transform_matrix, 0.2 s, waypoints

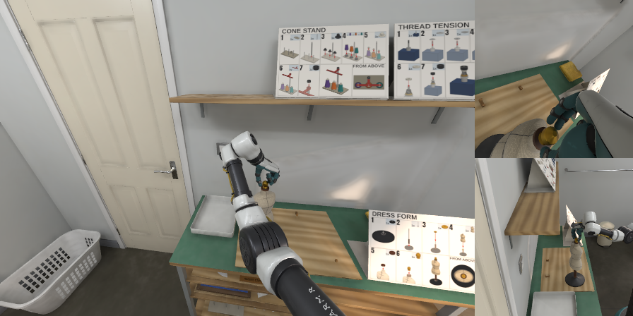R 614 -229 397, 1 0 -100, 19 -98 0, 32, tips 14 23 124, 24 70 125, 6 70 125, -10 40 63, -22 40 56. Base. Camera 84 -18 789, 88 -15 -44, -17 -99 0
matrix: 0.983 0.186 0.006 0.614 0.186 -0.983 0.003 -0.229 0.006 -0.002 -1.000 0.397; gripper: 0.032; thumb: 0.014 0.023 0.124; index: 0.024 0.070 0.125; middle: 0.006 0.070 0.125; ring: -0.010 0.040 0.063; little: -0.022 0.040 0.056
base: 0.000 0.000 0.000

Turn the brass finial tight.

matrix: 0.982 0.186 0.006 0.614 0.186 -0.982 0.004 -0.229 0.006 -0.003 -1.000 0.397; gripper: 0.031; thumb: 0.014 0.024 0.124; ring: -0.010 0.040 0.066; little: -0.021 0.040 0.059
